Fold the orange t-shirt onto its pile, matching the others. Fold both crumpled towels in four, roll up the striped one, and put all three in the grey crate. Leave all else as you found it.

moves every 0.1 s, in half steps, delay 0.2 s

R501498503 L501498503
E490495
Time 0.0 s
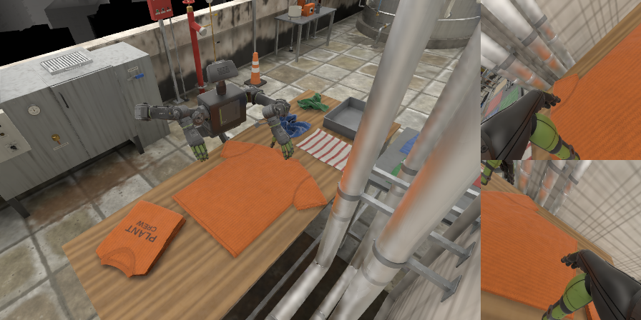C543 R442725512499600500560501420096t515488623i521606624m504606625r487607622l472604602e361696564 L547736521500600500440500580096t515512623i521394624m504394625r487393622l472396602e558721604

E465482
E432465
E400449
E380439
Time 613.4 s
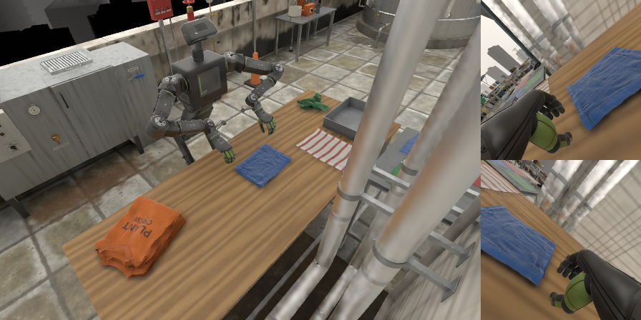C543 R476751529515598485570479431040t515519624i521574625m504574625r487575621l472576610e394680510 L535752589515598485431521569039t515480624i521426625m504426625r487426622l473423609e554692674

L499498501
Le501494496
hold
hold
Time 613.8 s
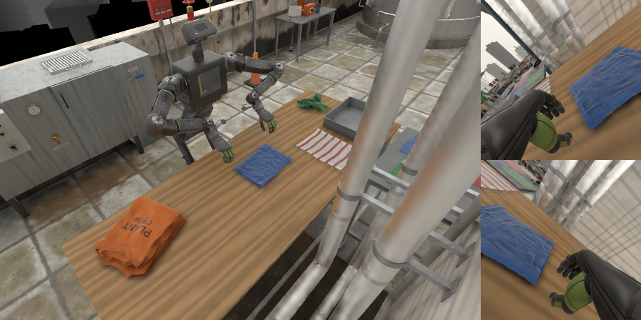C543 R475751529514598486569480431040t515519624i521574625m504574625r487575621l472576610e394680510 L535751589515598486431520569040t515481624i521426625m504426625r487425622l473423609e554692675

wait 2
R500498500
hold
R499498499
hold
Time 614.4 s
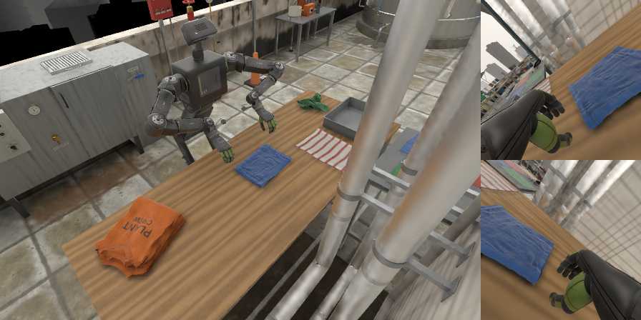C543 R475751529514598486569480431040t515519624i521574625m504574625r487575621l472576610e394680510 L535751589515598486431520569040t515481624i521426625m504426625r487425622l473423609e554691674

hold
hold
B503497500
B511487500
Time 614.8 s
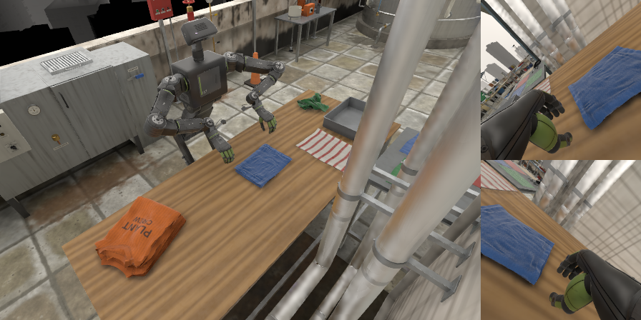C543 R475751528514598486569480431040t515519624i521574625m504574625r487575621l472576610e394680510 L535751589515598486431520569040t515481624i521426625m504426625r487425622l473423609e554691674

R499500499 B521475500
B528468500
B528468500
B522475500
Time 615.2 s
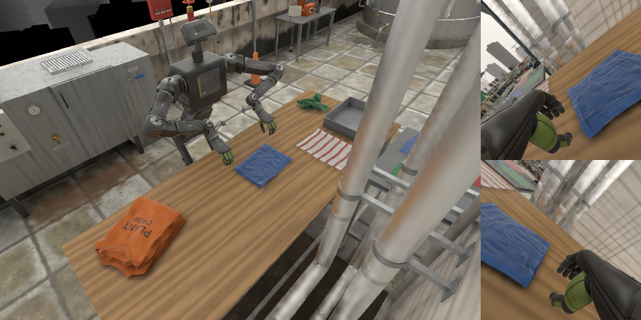C543 R474750517514598485569479431040t515519624i521574625m504574625r487575621l472576610e392680498 L534751578515598485431521569040t515481624i521426625m504426625r487425622l473423609e553691662

L503498508 B511487501
hold
hold
hold
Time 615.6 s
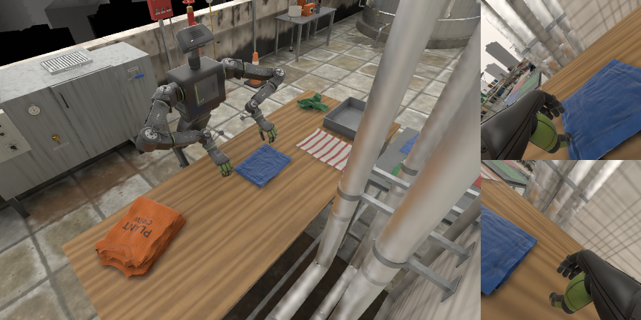C543 R474751506514598486569480431040t515519624i521574625m504574625r487575621l472576610e393680489 L534751567515598486430520569040t515481624i521426625m504426625r487425622l473423609e552691654

hold
hold
hold
hold
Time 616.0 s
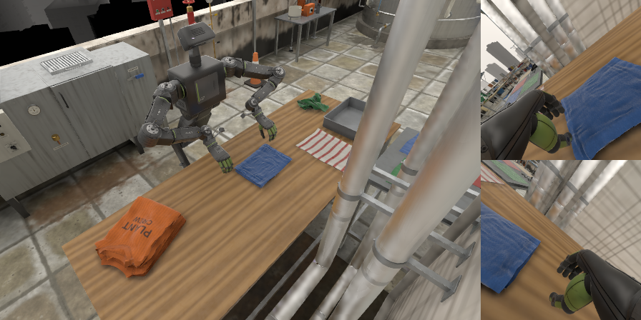C543 R474751508514598486569480431040t515519624i521574625m504574625r487575621l472576610e392680490 L534751569515598486430520569040t515481624i521426625m504426625r487425622l473423609e553691654

hold
hold
R500498506500494500500 L499494493500506500500
R500498508501486501500m500501500r500501500l500501500 L501490479501514501500t500501500i500499500m500499500r500499500l500499500
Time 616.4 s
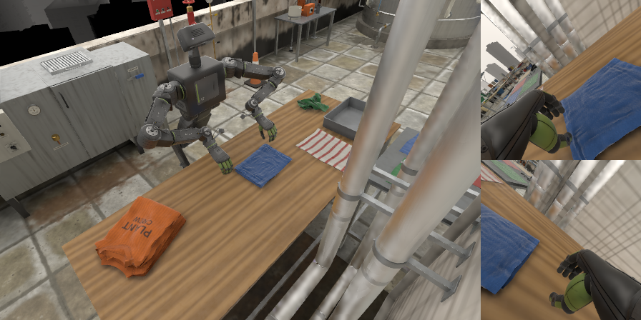C543 R474751508514598486569480431040t515519624i521574625m504574625r487575621l472576610e392680489 L534751568515598486430520569040t515481624i521426625m504426625r487425622l473423609e553691654

R501498513501478504500 L501484465504524501500
R500498517501472504500t500499500i500501500m500501500 L500482458504530501500i500499500r500499500
R503498520501468504500 L497484455504532501500
R503496520503468503500t500499500i500501500m500501500r500501500l500501500 L497486455504532501500t500501500i500499500m500499500r500499500l500499500
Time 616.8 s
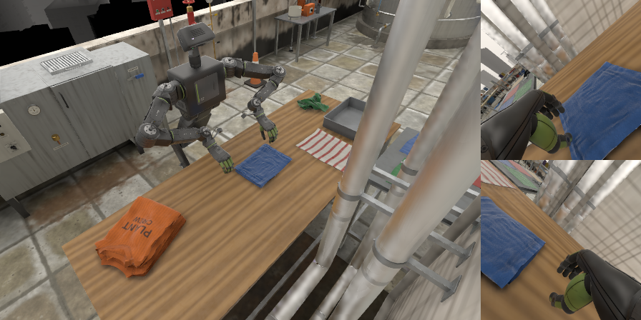C543 R474751510514598488578482440040t515519624i521574625m504575625r487575621l472577610e391679489 L534749563512598486440518578041t515481624i521425625m504425625r487425622l473422609e553689653

R504496518503468503500e492478500 L496488453503532503500
R504498518503468506500t500499500i500501500l500501500 L494492452503530503500i500499500r500499500e504478467
R508498517503468506500 L494494452504530501500e504476465
R510496516501470504500t500499500i500501500m500501500r500501500l500501500 L494494452504532501500t501501500i500499500m500499500r500499500l500499500e501476459
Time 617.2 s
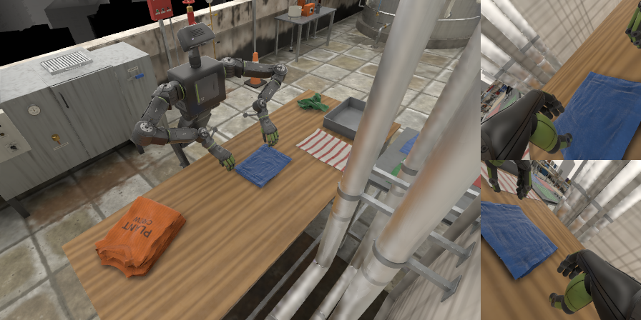C543 R475751515513599494592486463042t515518624i521576625m504576625r487576621l472578610e388674489 L533746551506599487463514592043t514482624i521424625m504424626r487424622l473422609e555683646

R510498516501470504500e503492500 L493498453503532503500e500476458
R510498518501468504500t500499500 L492496452503532503500
R510498516501468504500e511488500 L490498451504530501500t500501500
R514498514501470504500i500501500m500501500l500501500e517484497 L489500449503530500500i500499500r500499500
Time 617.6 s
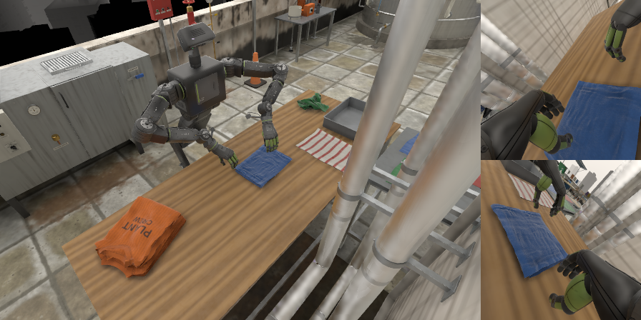C543 R478751518510599498598489486044t515517624i521576625m504577625r487577621l472579610e389671489 L532746540502599490486511598044t515483624i521423625m504423626r487423622l473421609e555678637

R514504514501470504500e527488499 L487504451504530499500
R516506516500468503500e533484499 L487508448504530499500
R516510516499468504500e538484499 L486516449504530499500
R516512516499468504500t500499500r500501500e545482500 L484516448501530499500t500501500m500499500l500499500
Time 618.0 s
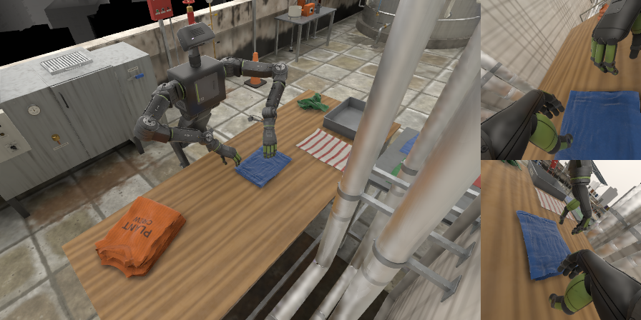C543 R481752521507600500599493510045t515517624i521577625m504577625r487577621l472580610e394668489 L529747528500600493509507599045t515483624i521423625m504423626r487422622l473421609e552672623

R517512517497468503500e554478503 L483518446501528499500
R517518517497470503500l501501500e566470507 L482526448504528499500
R518518516499470504500e582458514 L480526452504528499500
R517516514499472504500e595448524 L482524453501528499500
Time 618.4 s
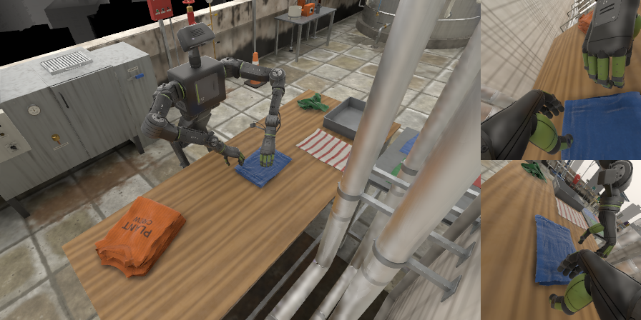C543 R484756525504600500594496533046t515516624i521577625m504577625r487578621l472580610e405663489 L526752516500600496530504595046t515484624i521423625m504422626r487422622l473420609e546678609

R518516507496480501500e569472518 L483524460501524499500
R514514506496484501500e521520501 L486520469501518499500
R507514513500482503500e494548492 L486516472501516499500
R506510514501482501500t500499500i500501500m500501500r500501500e487556490 L486516472501514499500t500501500i500499500r500499500l500499500
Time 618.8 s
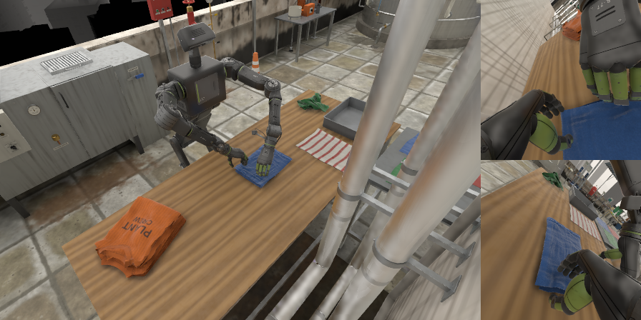C543 R488760526502600499587499549046t515516624i521577625m504577625r487578621l473581610e418658492 L523758506500600498546502589047t515484624i521423625m504422626r487422622l473420609e538687599

R507510513500484503500 L487516473501514499500
R510512510500484503500 L490518473501514499500
R508510508500488503500 L492516483500510500500
R501502504500496500500
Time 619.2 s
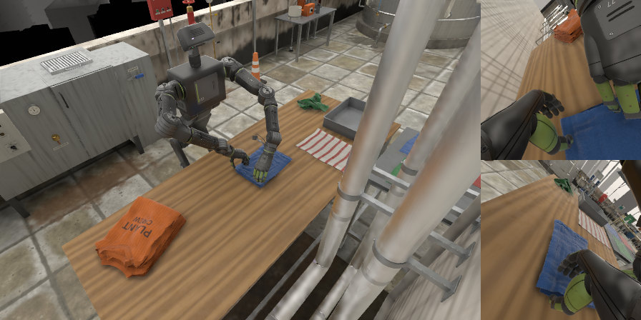C543 R490763528500600500580500560048t514516624i521578625m503578625r487579621l473581610e416669491 L520762500500600500556500583048t515485624i521422625m504422626r487421622l473419609e528693589

L500496503499502499500
hold
hold
R500498503 L500498503
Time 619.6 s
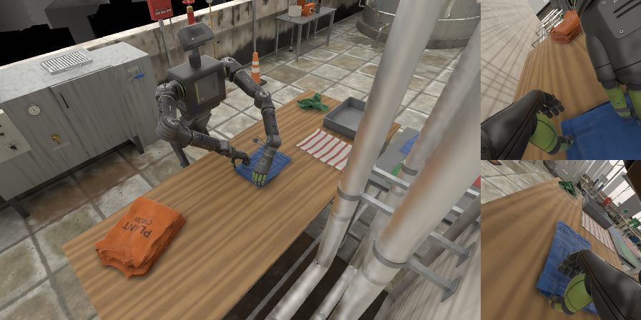C543 R490763528500600500579500562048t514516624i521578625m503578625r487579621l473581610e416670491 L520763498500600500558500581048t515485624i521422625m504422626r487421622l473419609e526694588

hold
hold
R501498504
hold
hold
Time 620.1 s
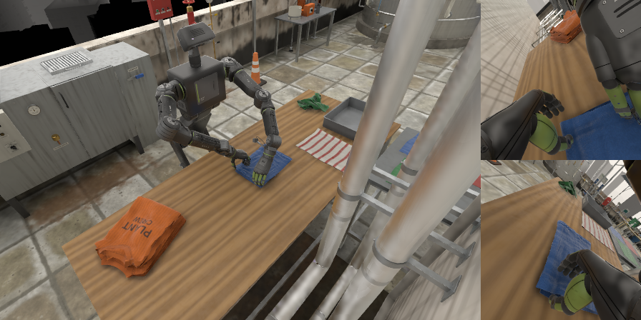C543 R490763528500600500579500561048t514516624i521578625m503578625r487579621l473581610e416670491 L520763498500600500558500582048t515485624i521422625m504422626r487421622l473419609e525694588

R500500506 L499498504
R501508507500496500500 L501508507500504500500
R504520510500492500500 L504520510500508500500
R507526510500490500500 L504524510500508500500
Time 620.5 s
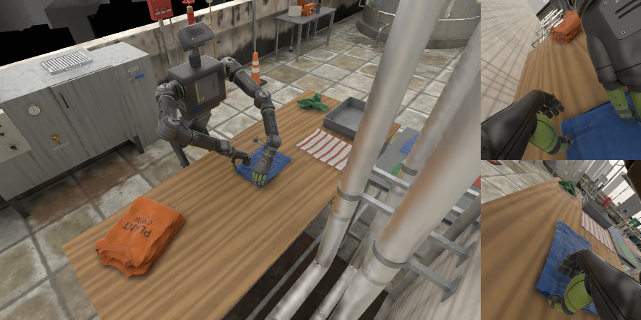C543 R491764529500600500578500562048t514516624i521578625m503578625r487579621l473581610e417671491 L520764499500600500559500581048t515485624i521422625m504422626r487421622l473419609e525694587

R507524510500490500500 L503522508500508500500
R504514507 L503512508
R501502504
L500498506
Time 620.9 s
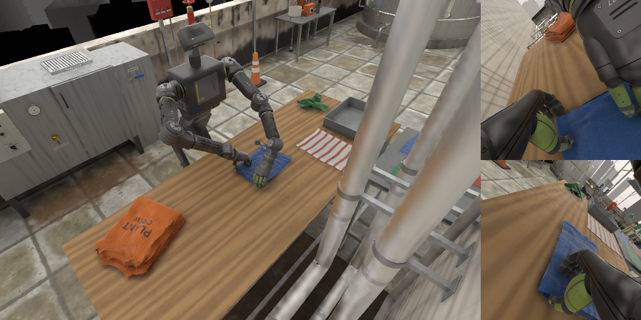C543 R492769530500600501574500567048t514516624i521578625m503578625r487579621l473581610e418677491 L521769500500600500563500578048t515485624i521422625m504422626r487421622l473419609e521697586

hold
hold
hold
hold
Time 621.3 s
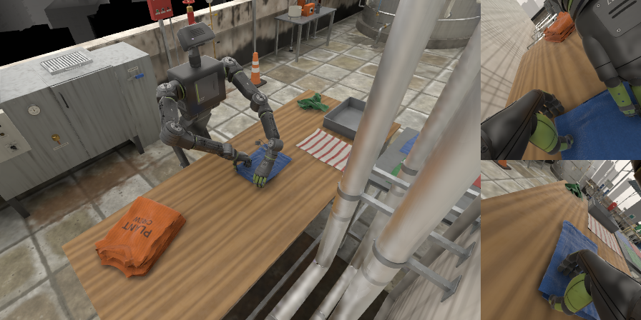C543 R492769530500600500574500567048t514516624i521578625m503578625r487579621l473581610e418678491 L521769500500600500563500578048t515485624i521422625m504422626r487421622l473419609e520698585

L500496506
L500494506
hold
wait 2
R500504503 L499504507
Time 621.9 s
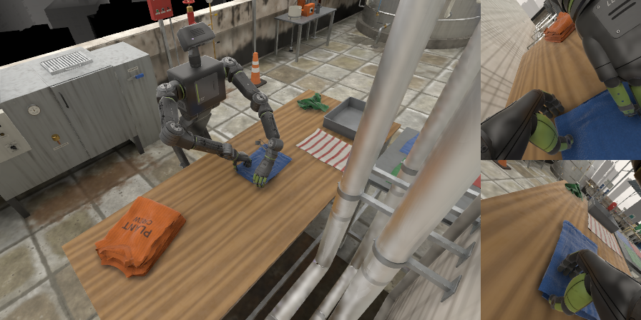C543 R492769530500600500574500567048t514516624i521578625m503578625r487579621l473581610e418678491 L522769500500600500563500578048t515485624i521422625m504422626r487421622l473419609e521697585

R499512504 L499510507
R499514504 L499514504
R500512503 L499512504
R499510501
R499508501499500501500m501501501 L499502504
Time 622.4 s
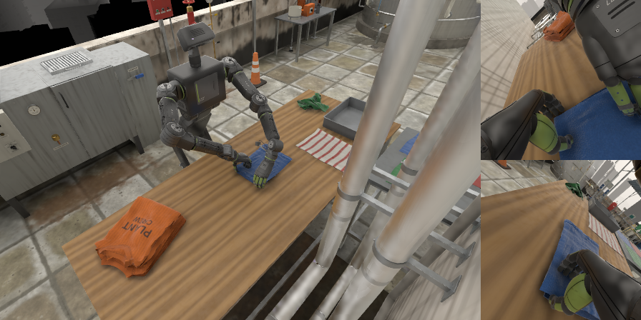C543 R492771530500600501574499567047t514515624i521577625m503578625r487579621l473581610e418680492 L522772500500600500563500578048t515485624i521422625m504422626r487421622l473419609e518699584

hold
Rt501500500i500502500 Lt501499500
Ri500502501m500502501
R496504501t501500501i500503501
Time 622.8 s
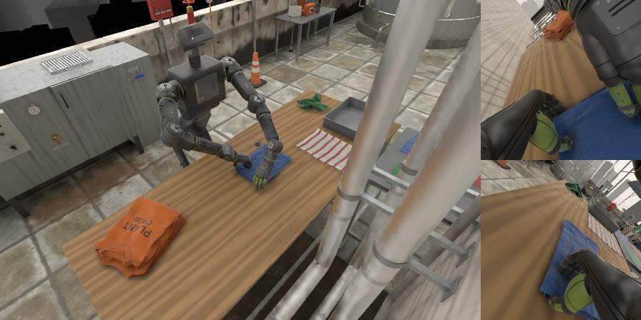C543 R493771530501600501574499567047t515515624i521577625m504577625r487579621l473581610e418680492 L521772500501600500563499578049t515486624i521422625m504422626r487421622l473419609e517699583

R496502501
Rm500502501
Rm500502501
Ri499503500 Lt500498500
hold
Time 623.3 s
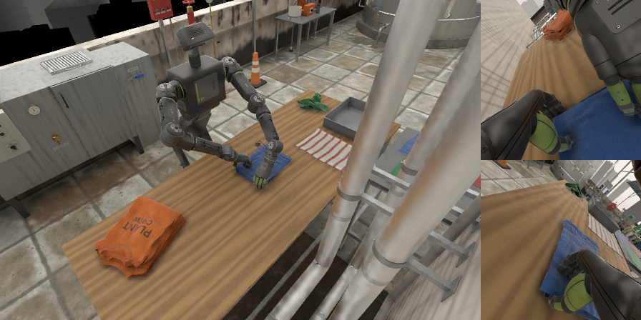C543 R492771530501600500574499567048t515515625i521578626m504578625r487579621l473581610e418680491 L521772500501600500563499578049t515486624i521422625m504422626r487421622l473419609e517699583

Rt500502499i499500500m500501500r500495500l500496500 Lm500501500r500504500l500504500
Rt500509499i500495500m500498500r500494500l500494500 Lt501492499i500504500m500503499r500506500l500506500
Rt500515497i500491499m500496499 Lt501485498i500507499m500504499
Rt501519496i500489498m500494499r500497500l500497500 Lt501481497i500509499m500505499r500503500l500503500
Rt501513497i500490498m500494499r500496500l500497500 L497502506t501484497i499508499m500505499r500503500l500503500
Rt500504499i500495499m500496500r500496500l500496500 Lt500492499m500505500r500505500l500505500
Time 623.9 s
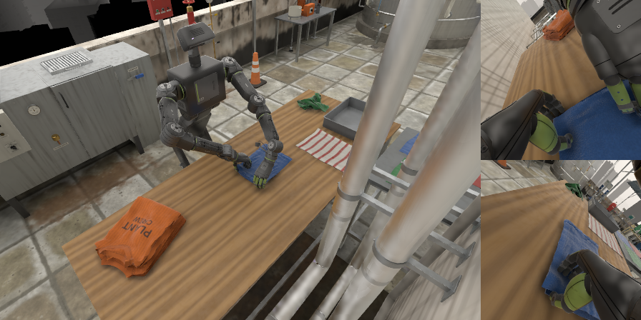C543 R492771530501600500574499567033t516527623i521574625m504575624r487573621l473575610e418680492 L522772500501600500563499578036t516477623i521427625m504425625r487427622l473425609e517699583

Rt499497502i500498501r500495500l500495500 Lt500499500i500502500r500506500l500505500
Rt499494502i500500501m500499501 Lt499503502m500503501r500505500l500505500
Li500499501m500501500r500502500l500502500
Rt500494501i500502500m500500501r500502500l500502500 Lt499506502i500497501m500499500r500498500l500498500
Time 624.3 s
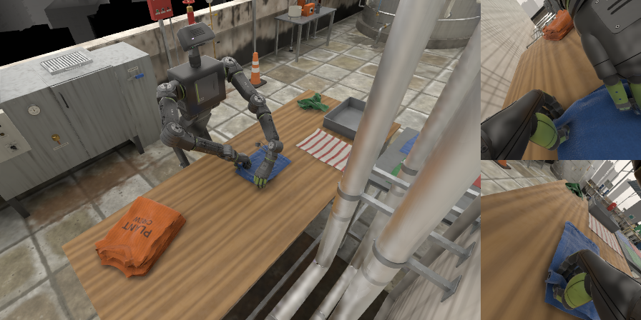C543 R492771530501600500574499567021t516534622i521568624m504571624r487569621l473571610e418680492 L522772500500600500563499578021t516468622i520433624m504430625r487432622l473429609e517699584

Rt500492502i500504501m500501501r500505500l500505500 Lt499509502i500495501m500496500r500494500l500494500
Rt500492501m500502501r500506500l500505500 Lt499510501r500493500l500494500
Ri501504501 Lt499511501i500497500
Ri501505501 Lt500510501m500499500
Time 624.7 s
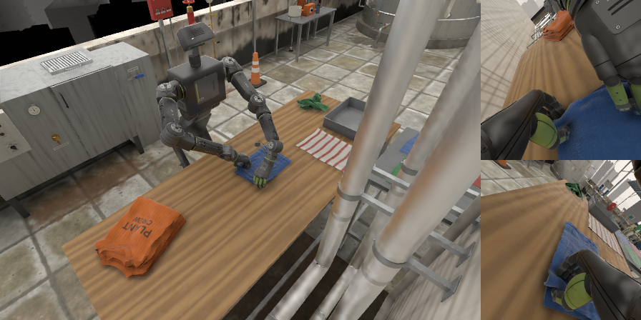C543 R492771530501600500574499567029t515526624i521569625m504571625r487569621l473571610e418680492 L521772500500600500563500578025t515470623i521430625m504430625r487431622l473429610e517699584

Lt500509501
Ri500505500 Lt500508501
Rt500503500i500499500m500500501r500493500l500494500 Lt500498500i500501500m500501500r500506500l500505500
Rt500509499i500496500m500498500 Lt501489498i500505499m500503499
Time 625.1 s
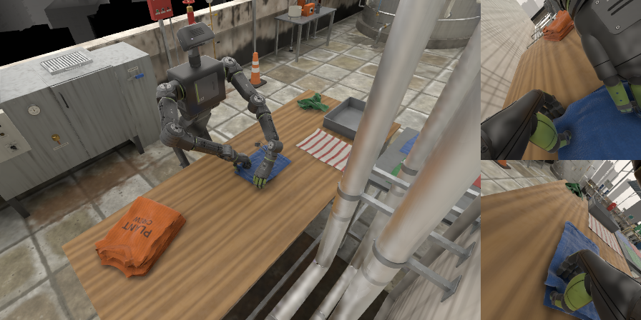C543 R492771530501600500574499567034t515522624i521570625m504572625r487573621l473574610e418680492 L521772500500600500563500578035t515478624i521427625m504427625r487426622l473425609e517699584

Rt501514497i500493499m500497499 Lt502480496i500509498m500505499
Rt501514497i500492499m500496499r500497500l500497499 Lt502478495i500510498m500505499
Rt501510498i500493499m500496500r500497500l500497500 Lt502481494i500510498m500506499r500502500l500502500
Rt500503499i500496499l500497500 Lt500491497i500506499r500503500l500504500
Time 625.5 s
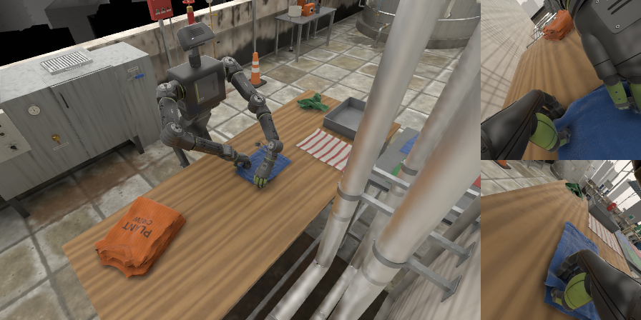C543 R493771530501600500574499567020t516532622i521566625m504569624r487566621l473568610e418680492 L522772500501600500563499578018t516466622i521434624m504431624r487432622l473430610e517699584

Rt500503499i500495499m500497500r500497500l500497500 Lt500495499m500504500r500504500l500505500
Rt500499501i500497500m500498500r500497500l500497500 L499498504t499499500i500502500r500504500
Rt500500501 Lt499499500l500503500
Rt500503500i500496499m500498500r500498500l500498500 Lt499500501r500502500
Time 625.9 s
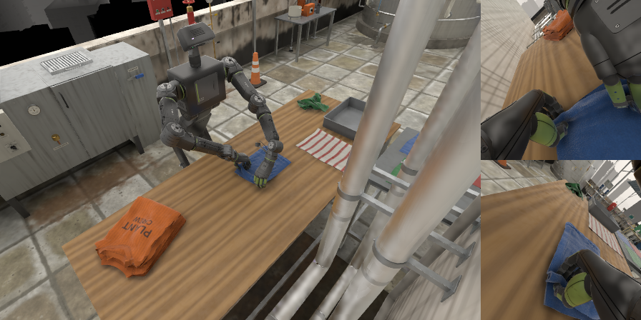C543 R492771530501600500574499567011t516538621i521562624m504565624r487563621l472565609e418680492 L521772500500600500563500578009t517460621i521437624m504434624r487435622l473434610e517699584

Rt500506499i500495499m500497500r500498500l500498500 Lt500498500i500503500m500503500r500502500
Rt500507498i500494499m500497500r500498500 Lt500491497i500507499m500505499l500501500
Rt501508497i499493498m500497499r500498500l500498500 Lt501487495i500509498m500506498l500501500
Rt501510496i499492497m500496499r500498500l500498500 Lt501483493i499511496m500507497r500502500l500502500
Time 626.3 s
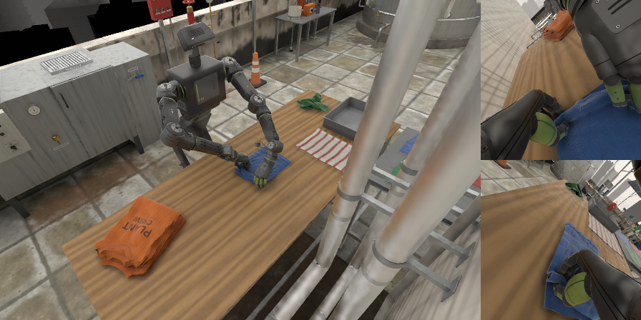C543 R492771530501600500574499567008t516539622i521560624m504563624r487560621l472562609e418680492 L521772500500600500563500578010t516461622i521437624m504435625r487438622l473437610e517699584

Rt501513495i499490497m500495499 Lt501481492i499512496m500508497
Rt502519492i499487496m501494499 Lt502480492i499513496l500502500
Rt502520491i500486495m501494498r500499500l500499500 Lt502480491r500501500
Rt502521491i500485495m501493498r500498500l500498500 Lt502479490i500514495m501508497r500502500l500502500
Rt502521490 Lm501509497
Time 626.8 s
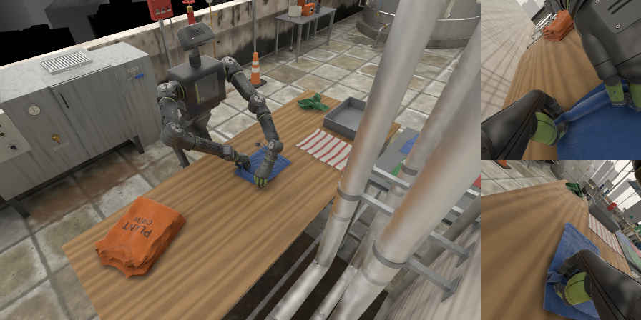C543 R492771530501600500574499567003t516542622i521559625m504560624r487557621l472559609e418680492 L521772500500600500563500578005t516459622i520439625m503438624r487441622l473440610e517699584

Ri498484494m500492498r500498500l500498500
Rt502522490r500498500 Li499515495
Rm500492497r500498500l500498500 Lt502479490r500501500l500501500
Rt503522489i500483494
Rt503522489m500492497r500498500 Lt502478490m500509497
Lr500501500
Rt502523489i499483493m500492497 Li500515495l500501500
Ri498482493m501492497l501499500 Lt502477489i500516494m501509496r500501500
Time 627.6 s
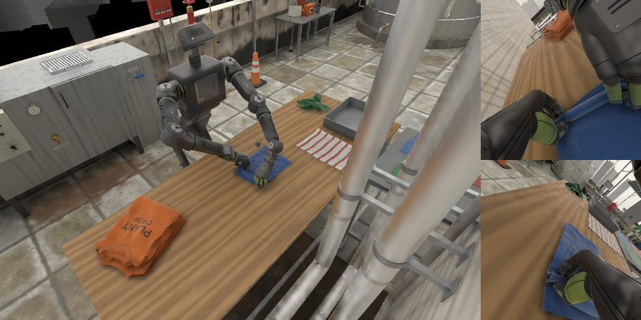C543 R493771530501600500574499567002t517541622i522558625m504558625r487554622l472555609e418680492 L521772500500600500563500578005t517459622i521440625m503439625r487444622l473442610e517699584

Lm501510496
Rt502524489r500499500 Ll500501500
hold
R499502501m500492497r500498500 Lr500501500
R500498503m500491497l500499500 L501496507
R503494506i500481493 L503490508
R506486508t503525488e513482501 L508482511
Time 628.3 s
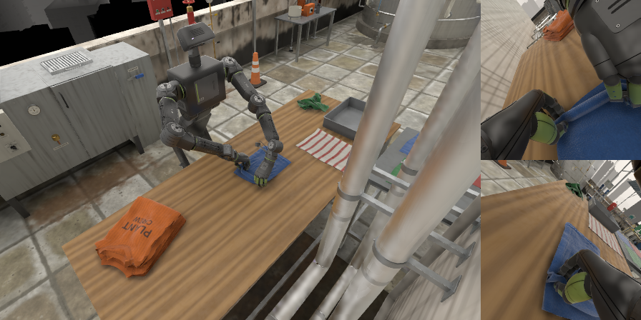C543 R492771530500600500574499567002t516541623i520559626m504558625r487553622l473555609e418680492 L521772500500600500563500578004t517459622i521440625m504439625r487445622l473443610e517699584

R507478510e513478501 L510476513
R507474513i500481492r501498500l500499500e510482501 L508472514
R508474514m501492496 L506472514
R507476513t503526487 L508474514
